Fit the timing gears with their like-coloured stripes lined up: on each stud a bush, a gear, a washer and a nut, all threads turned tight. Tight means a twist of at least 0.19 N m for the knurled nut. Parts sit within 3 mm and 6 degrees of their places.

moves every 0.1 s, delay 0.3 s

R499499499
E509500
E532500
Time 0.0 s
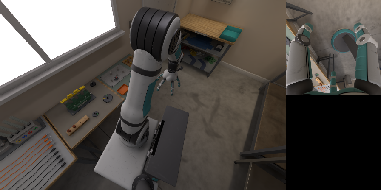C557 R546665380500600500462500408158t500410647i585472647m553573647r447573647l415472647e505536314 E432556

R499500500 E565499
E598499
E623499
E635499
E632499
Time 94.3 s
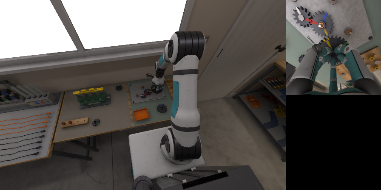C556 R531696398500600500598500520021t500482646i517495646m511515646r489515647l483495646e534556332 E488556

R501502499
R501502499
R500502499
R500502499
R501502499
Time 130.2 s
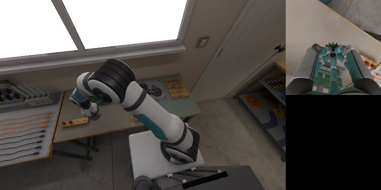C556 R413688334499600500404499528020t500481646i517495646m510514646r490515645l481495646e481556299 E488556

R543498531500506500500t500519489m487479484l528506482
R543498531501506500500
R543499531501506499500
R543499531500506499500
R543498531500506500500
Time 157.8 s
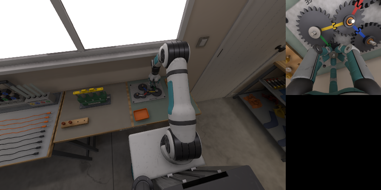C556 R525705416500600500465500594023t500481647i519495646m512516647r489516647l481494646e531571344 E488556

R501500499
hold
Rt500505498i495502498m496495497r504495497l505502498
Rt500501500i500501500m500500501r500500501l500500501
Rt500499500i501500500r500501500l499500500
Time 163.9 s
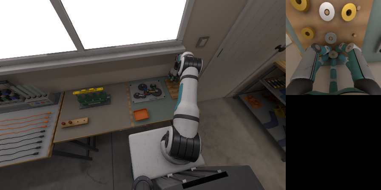C556 R577711440499600505435495576027t500479647i522493646m513518647r488517647l480494647e557595352 E488556

Rt500507497i492502496m494492495r506492495l510503495
Rt500512495i487504492m491488492r509488492l515505491
Rt500512494i486505491m491487491r510487491l517506490
Rm491487492l516505491
Ri487505492l515505492
hold
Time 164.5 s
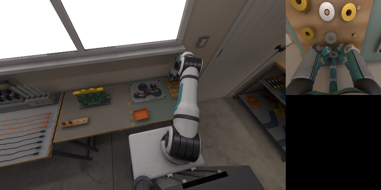C556 R577711440499600505435495576023t500481647i519494646m511516646r489516646l482494647e557595352 E488556

hold
R499494498508500502500
R498486497515500503500
R495475495511500502500
R491469492
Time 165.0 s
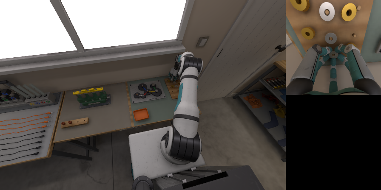C557 R577710439498599510435491576022t500481646i519493646m511516646r489515646l482494647e557592350 E488556

R481472487
R471478481499500500500
R463486476497500499500
R459493474495500499500
R457498473494500499500
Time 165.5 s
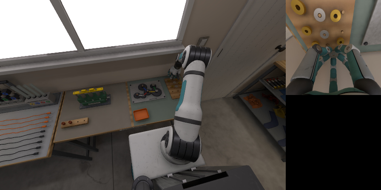C556 R568697434496598519436483575022t500481646i519494646m511516646r489515646l482494647e553573343 E488556

R457499472493500499500
R458499472492500499500
R458499473492500499500
R457499473493500499500i487506493m492487492r508488493l515504492
R457500472495500499500
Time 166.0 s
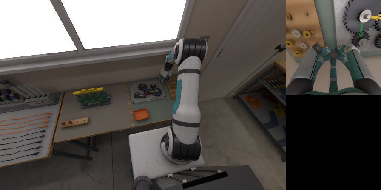C556 R545696420499600508435493576022t500481646i519494646m511516646r489515646l482494647e541564339 E488556

R458500472497500500500
R459500472
R462503474
R468507478
R479509486
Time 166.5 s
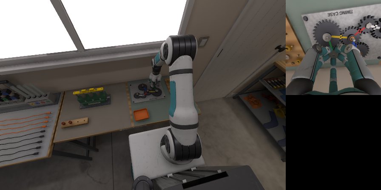C556 R521696405500600500435500576022t500481646i519494646m511516646r489515646l483494647e529559335 E488556

R490508493
R498505497
hold
Rm493486492l515505492
R501499499
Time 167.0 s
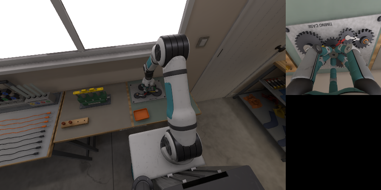C556 R511700398500600500435500576022t500481646i519494646m511516646r489515646l483494647e524559334 E488556

hold
hold
hold
R502499500
hold
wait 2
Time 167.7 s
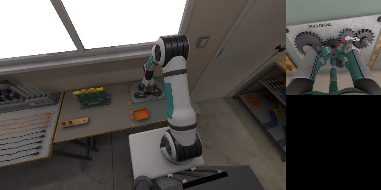C556 R511700398500600500435500576022t500481646i519494646m512516646r489515646l483494647e524559334 E488556

R501501499
R501503500
R501503500
R501503499
R501503499
R501504499
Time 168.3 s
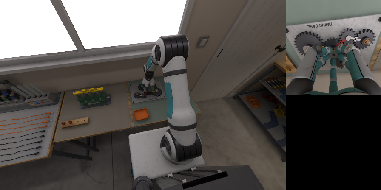C556 R511701399500600500435500576022t500481646i519494646m512516646r489515646l483494647e524560335 E488556

R501504500
R501504500
R501504499
R501504499
R501503499
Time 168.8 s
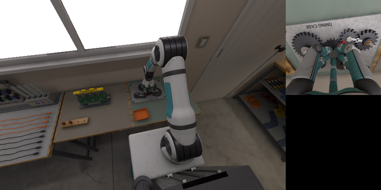C556 R511704399500600500435500576022t500481646i519494646m512516646r489515646l483494646e524562336 E488556

R501503500
R501503500
hold
hold
R501499500
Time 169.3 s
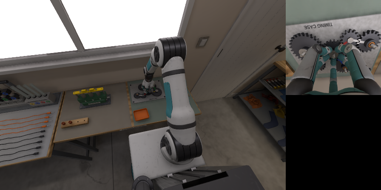C556 R511706399500600500435500576022t500481646i519494646m512516646r489515646l483494646e523563337 E488556

hold
hold
Ri486506491m491487492r508490493
R501499499
hold
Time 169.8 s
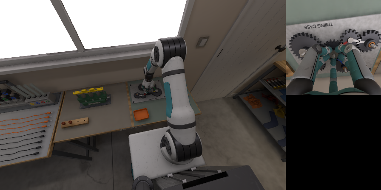C556 R511706399500600500435500576022t500481646i519494646m512516646r489515646l483494646e523563337 E488556

hold
hold
Rt500508496i490504495m494491494r506492495l510503494
R501500500t500502499i497501499m498497499r502498499l503501499
R501501500t500499500i501500500m501500500r500501500l499500500
hold
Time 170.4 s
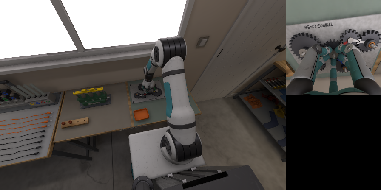C556 R511706399500600500435500576022t500481646i519494646m512516646r489515646l483494646e523563337 E488556

R501501499t500499500m500501500r499501500l499500500
Ri500500499l499500500
Rt500497500i503499500m502503500r498503500l497499500
Rt500497499m502503499
Ri503499500
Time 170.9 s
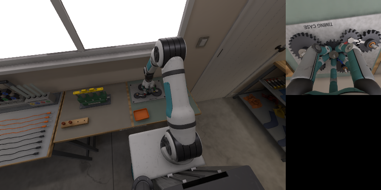C556 R511706399500600500435500576026t500479647i521493646m513517647r489517646l481494647e523563337 E488556

Rt500499500i501500500m501501500r498501500l497499500
R500498499
R500493499i499501501
R501487499r499501500
R503480500
R506477501
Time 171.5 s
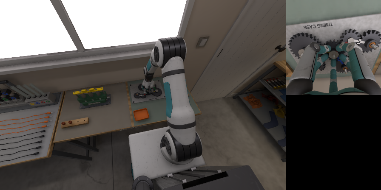C556 R511706398500600500435500576033t500476647i524492646m515520646r486519646l477493647e523562336 E488556

R516481506
R527489511
R538494515
R544497518
R547499519
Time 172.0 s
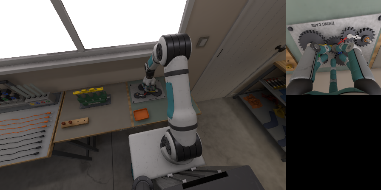C556 R516696401500600500435500576034t500476647i523493647m515520647r485520646l477492647e528558333 E488556

R547499519
R547499519
R547499519
R546499518
R546499518
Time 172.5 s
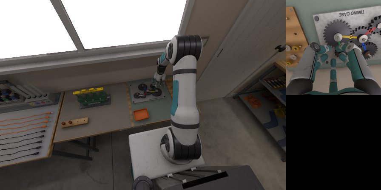C556 R540695411500600500435500576034t500476647i523493647m515520647r485520646l476492647e540563338 E488556

R546499519502500500500
R545500518503500500500
R542502516
R535503514
R523505509
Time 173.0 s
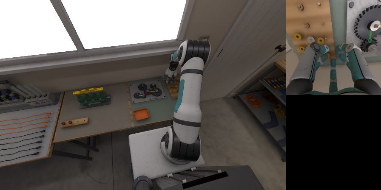C556 R566696421499600501435499576034t500476647i523493647m515520647r485520646l476492647e552571342 E488556

R512505504
R505502501
R501499500501500500500
hold
hold
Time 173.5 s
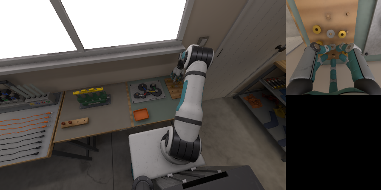C557 R579698427499600502435498576034t500476647i523493647m515520647r485520646l476492647e558577344 E488556

hold
hold
R499499498
R498499498
R499499499
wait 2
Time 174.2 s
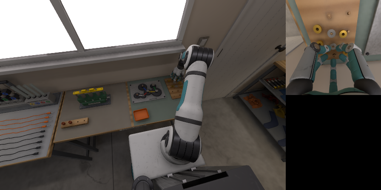C556 R579698427499600503435497576034t500476647i523493647m515520647r485520646l476492647e557577344 E488556

R500500499
R500504499
R500510500
R500515500499500499500
R500518500498500499500
R500518500
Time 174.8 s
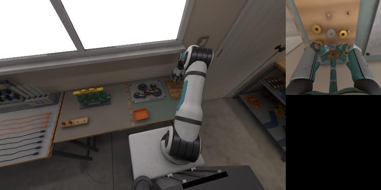C556 R579701427499600502435498576034t500476647i523493647m515520647r485520646l476492647e558579345 E488556

R500516499
R500511499500500500500
R500507499
hold
hold
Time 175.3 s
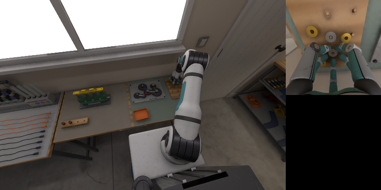C557 R579709427500600500435500576034t500476647i523493647m515520647r485520646l476492647e558585348 E488556

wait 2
Rt500502500i498500500m499499500r501499500l502501500
Rt500505500i495501500m497496500r503497500l505502500
Rt500505500
Rt500505500i495502500m497496500r503496500l505502500
Rt500501500i494502500m497496500r503496500l501500500
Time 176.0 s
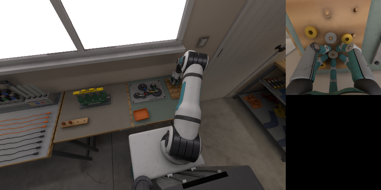C556 R579711427500600500435500576032t500477647i522493647m515520647r486520646l477493647e558586348 E488556

Rt500502499i497501498m498498499r501498499l504501498
R499500499t500506497i491503495m495493496r504493496l510503495
Rt500510494i487504491m492489492r508489492l515505492
Rt500508496i490504494m494492494r507492494l512504494
hold
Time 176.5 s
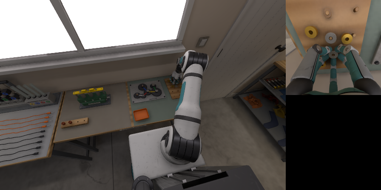C556 R579711427500600500435500576025t500480647i518494647m512516647r488517647l480494647e558586348 E488556

hold
R500492499501500500500i490503495
R499485499503500500500
R494475498503500501500
R488469496502500501500
